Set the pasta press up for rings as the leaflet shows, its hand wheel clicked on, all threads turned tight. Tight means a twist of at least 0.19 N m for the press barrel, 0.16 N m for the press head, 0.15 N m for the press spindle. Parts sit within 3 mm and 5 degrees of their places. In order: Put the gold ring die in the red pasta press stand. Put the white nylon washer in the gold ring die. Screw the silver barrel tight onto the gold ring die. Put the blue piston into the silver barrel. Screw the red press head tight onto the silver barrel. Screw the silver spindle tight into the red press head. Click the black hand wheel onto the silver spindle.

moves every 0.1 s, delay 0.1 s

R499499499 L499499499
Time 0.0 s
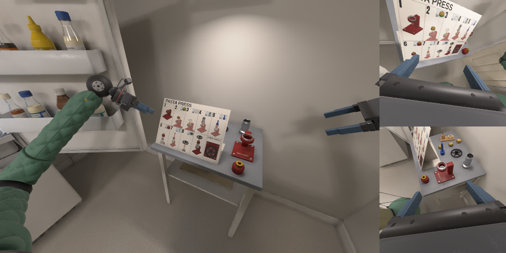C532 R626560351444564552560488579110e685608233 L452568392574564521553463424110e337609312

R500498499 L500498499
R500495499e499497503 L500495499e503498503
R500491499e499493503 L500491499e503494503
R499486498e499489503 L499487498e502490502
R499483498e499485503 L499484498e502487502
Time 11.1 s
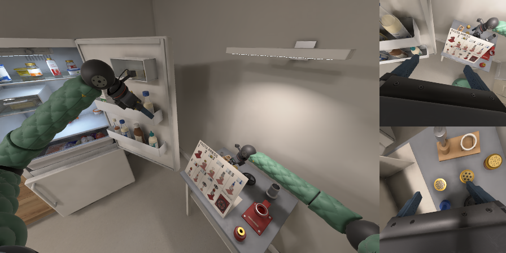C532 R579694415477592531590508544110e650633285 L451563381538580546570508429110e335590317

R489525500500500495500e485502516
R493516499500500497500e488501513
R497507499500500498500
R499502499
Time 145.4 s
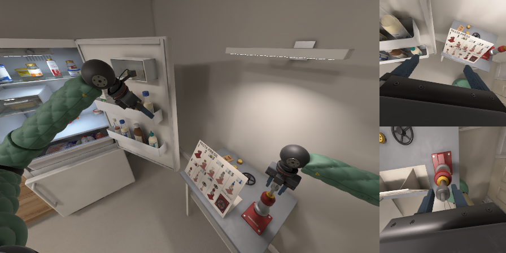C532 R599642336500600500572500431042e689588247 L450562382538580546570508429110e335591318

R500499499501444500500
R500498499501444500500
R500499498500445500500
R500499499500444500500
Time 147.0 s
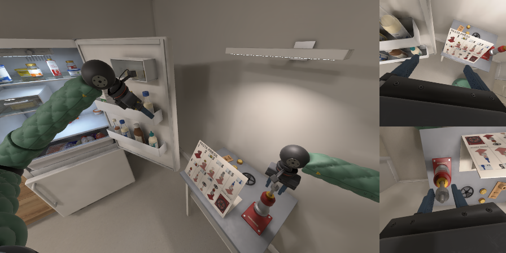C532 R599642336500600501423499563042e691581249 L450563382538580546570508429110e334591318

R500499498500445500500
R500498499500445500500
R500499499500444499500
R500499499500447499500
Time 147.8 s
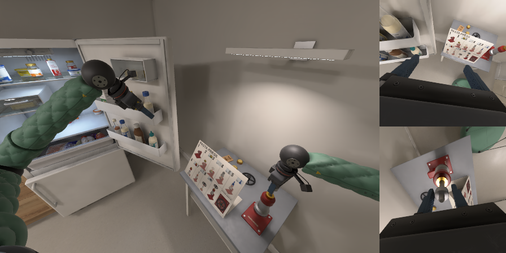C532 R599642336500600500413500451042e691579249 L450563382538580546570508429110e335591318

hold
hold
R500499499501500500460
R500499499501500500460
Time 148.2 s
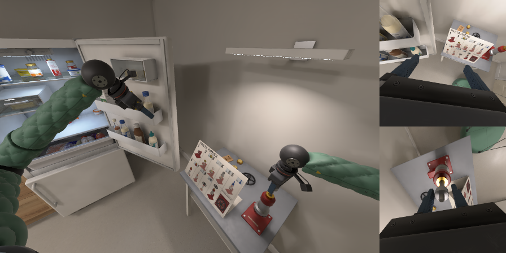C532 R599642336500600500413500451042e691578250 L450563382538580546570508429110e335591318

R500499498500500500460
R500499498500500500467
hold
hold
R499499498500504500500
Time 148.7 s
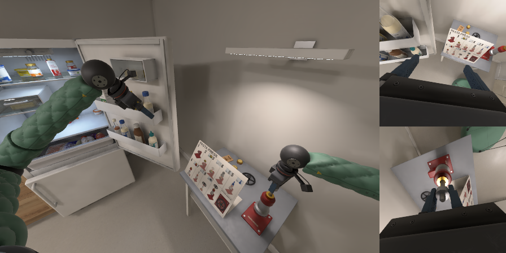C532 R600642336500600501413500451029e691577249 L450563382538581546570508429110e334590317

R499499498500522500500
R499499498500541501500
R499499498500552501500
R498499498500553501500
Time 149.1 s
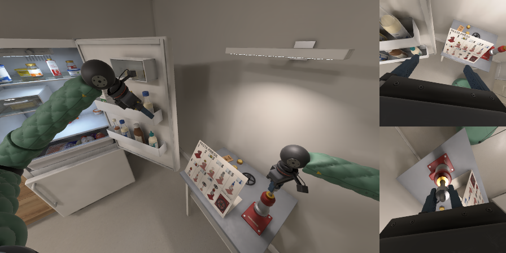C532 R600642336500600501402500479029e691578249 L450563382538581546570508429110e334590318

R498499498500555501500e498506504
R498499498500555501500
R498499498500555501500
R498499498500554501500e499504503
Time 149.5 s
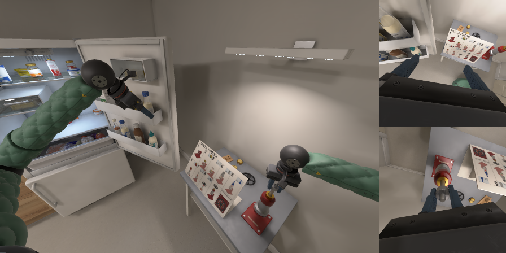C532 R600642336501600500421500561029e690581249 L450562382538581546570508429110e334590318

R497499498500554501500
R497499498500553501500
R497499498500554501500
R497499498500554501500
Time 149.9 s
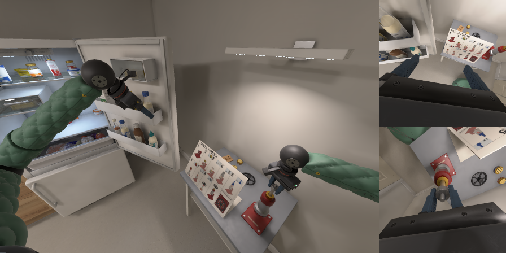C532 R600643336501600500477500597029e690582249 L450562382538581546570508429110e334590318

R497499499501555501500
R497499499501555501500e498505503
R497499499501554501500
R497499499501554501500
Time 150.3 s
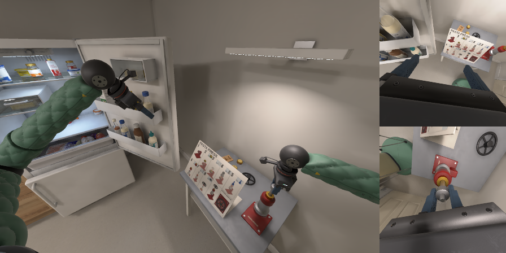C532 R600643336501600500551500586029e690584248 L450563382538581546570508429110e334591318

R497499499501554501500
R497499500501555501500
R498499500501555501500e497506504
R498499500501553500500
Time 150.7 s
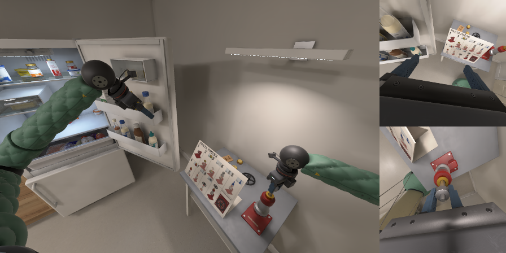C532 R600643336500600499597500525029e689586248 L450563382538581546570508429110e334591318

R498499500501554500500
R498499500501554500500
R498499500501555500500e498506504
R499499499501553500500
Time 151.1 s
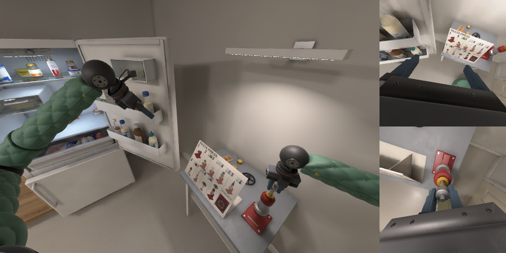C532 R600643336500600499587500450029e689588248 L450563382538581546570508429110e334591318

R499499499501549500500
R499499499500545500500
R499499499500542500500
R499500499500542500500
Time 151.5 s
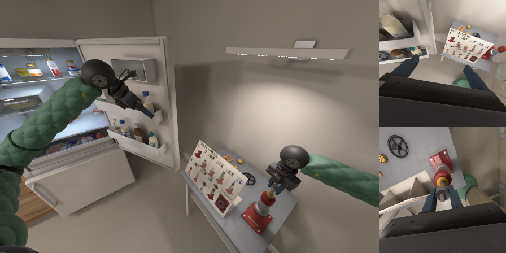C532 R600643336500600500534500406029e689589247 L450562382538581546570508429110e335591318

R499500499500543500500e497505505
R499500499500541500500
R499500499500526500500
R499500499500512500500
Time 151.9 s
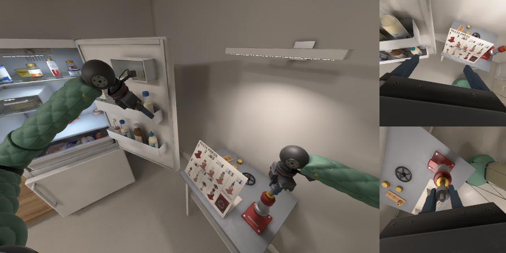C532 R599643337500600500472500404030e688591247 L450563382538580546570508429110e334591318

hold
R500500498
R500500498500501500513
hold
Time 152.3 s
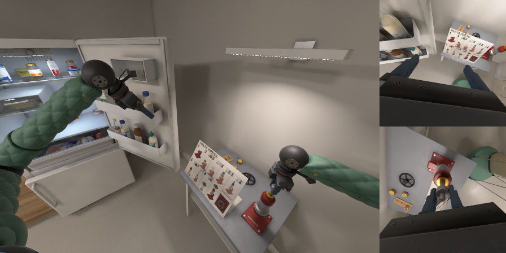C532 R599643337500600500468500405029e688592247 L450563382538580546570508429110e335591318

hold
hold
R500498499500496500500
R500498499500478500500
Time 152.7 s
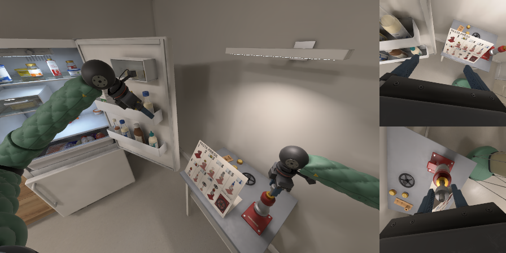C532 R599643336500600500468500405042e688592247 L450563382538580546570508429110e335591318

R500499499501458500500
R501499499501446500500
R500499499500444500500e501495505
R500498499500444500500
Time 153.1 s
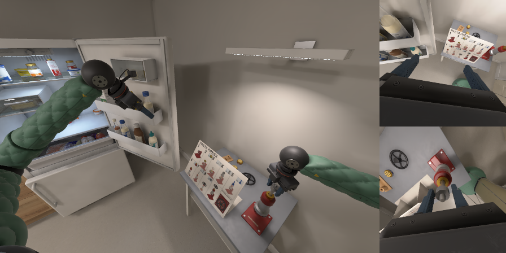C532 R600643336500600500527500404042e689591247 L450563382538580546570508429110e335591318

R500498499500449500500
R500499498500467500500
R500499498500487500500
hold
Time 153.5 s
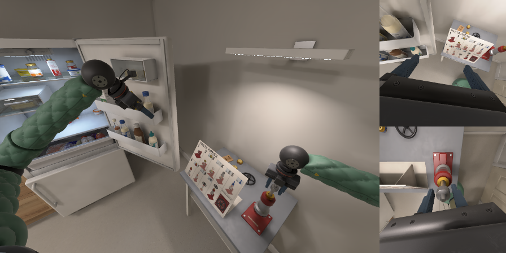C532 R599643336500600500576500435042e689588247 L450563382538580546570508429110e335591318

hold
R500499499501500500460
R500499499501500500460
R500499499500500500460
R500499499500500500462
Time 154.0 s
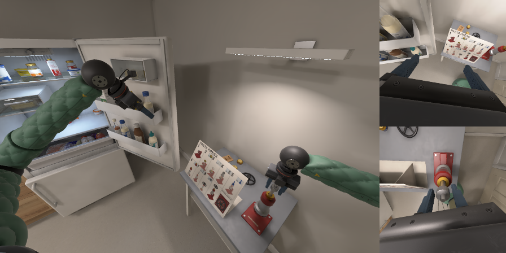C532 R600643336500600501576501436038e689588247 L450563382538580546570508429110e335591318

hold
hold
R499499499500503500500
R499499500500517500500
R499499500500533500500
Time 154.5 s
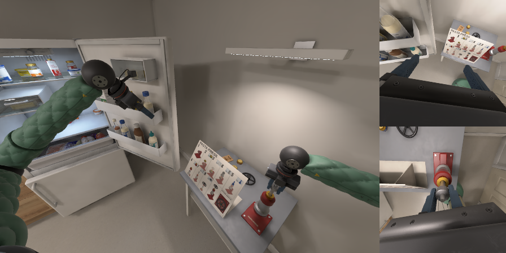C532 R600643336500600500576500435029e689588247 L450563382538581546570508429110e335591318

R499499499500542500500e498505504
R498499499500544500500
R498499499500544501500
R500500499501544501500
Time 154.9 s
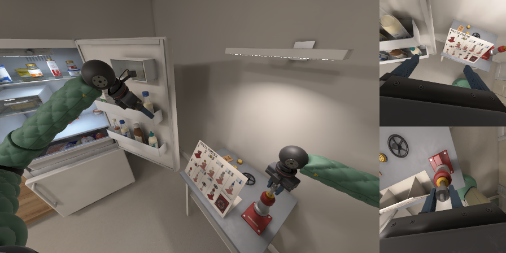C532 R599643336501600500528499404030e689590247 L450563382538581546570508429110e334591318

R501500499501543500500
R501500499500542500500e498505503
R500500499500528501500
hold
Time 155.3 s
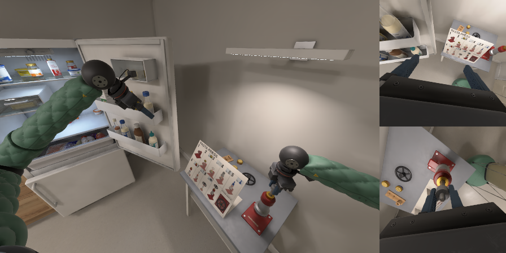C532 R599643336500600500478500403030e689592247 L450563382538580546570508429110e335591318

R501500498
hold
R501500498500501500523
hold
hold
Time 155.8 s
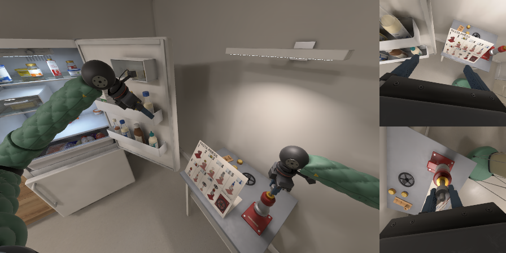C532 R599644337499600500469500405029e689592247 L450563382538580546570508429110e335591318

hold
hold
hold
R500496499
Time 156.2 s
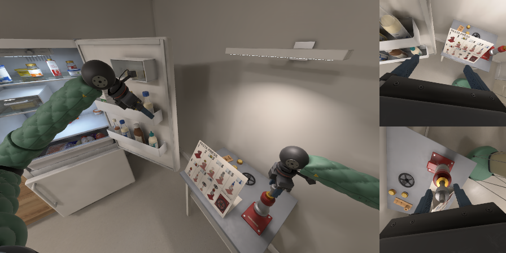C532 R599644336499600500468500405052e689592247 L450563382538580546570508429110e334591318

R500484499
R500469499
R500456501502496499500
R502450507503491498500
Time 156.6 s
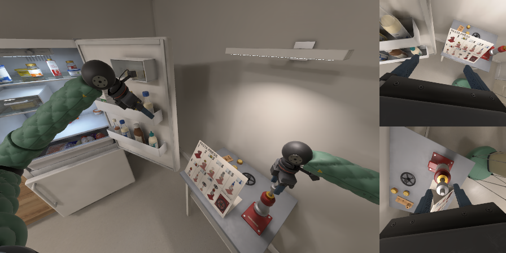C532 R600633337500600501470501405052e689588248 L450563382538581546570508429110e334591318

R506464523504487497500
R509485540504484496500
R511507549505482495500e490508530
R511522549505481494500e489510528
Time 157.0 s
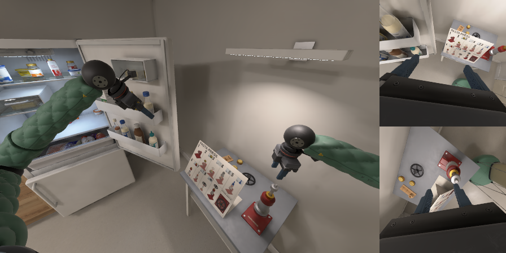C532 R603625351504600507491508401052e687588257 L450563382538580546570508429110e335591318

R511533545505481494500
R510538541505481494500
R510542537505481494500
R509542534505482493500
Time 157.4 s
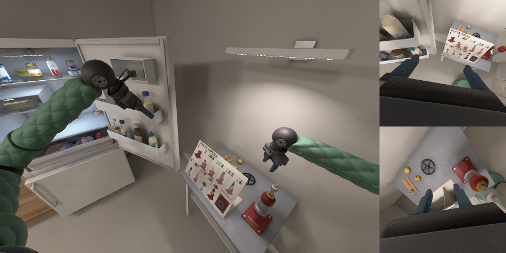C532 R607638367509599514516513402052e684591262 L450563382538581546570508429110e334590317

R508546532505482493500
R507547531505482493500
R507549529504482492500e488516516
R507550528504481491500e487515517
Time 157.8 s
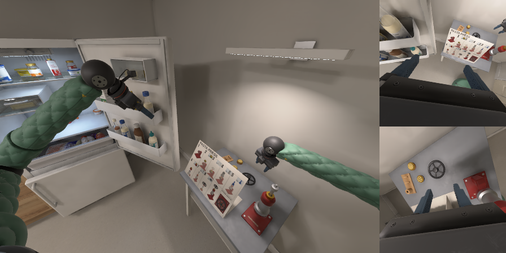C532 R610657381513596523542515410052e680598267 L450563382538580546570508429110e334590317

R507549527504482491500e486516517
R507551526504482491500
R506550525503482491500
R506550524503483490500
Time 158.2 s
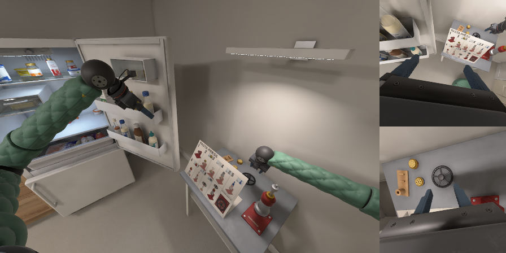C532 R613678393519593531565512425052e675604273 L450563382538581546570508429110e334590317

R506550522503483490500
R506547521503484491500e482516519
R505538515502487492500
R503526509501491494500
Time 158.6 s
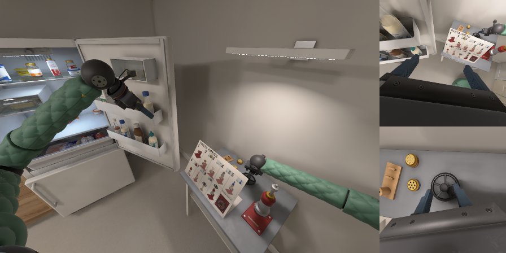C532 R615698403523590538582504443052e669611279 L450562382538580546570508429110e335590317

R502515503501495497500
R500507501501498499500
hold
hold
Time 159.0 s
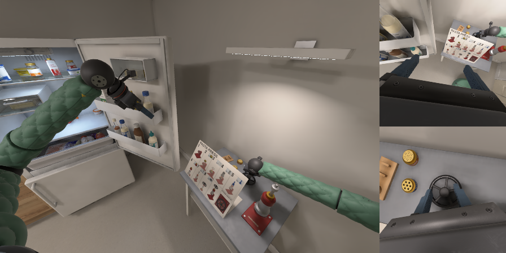C532 R616704405524588540585500448052e667613281 L450562381538580546570508429110e334590317

hold
R500511498
R500523498
R499524498500500499500
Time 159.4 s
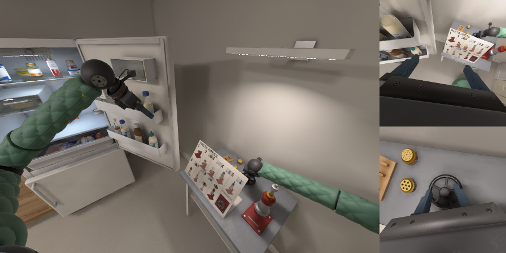C532 R615707404524588540585500448052e666614281 L450562382538580546570508429110e335590317

R500517499
R500512499
R501509498
R501504498
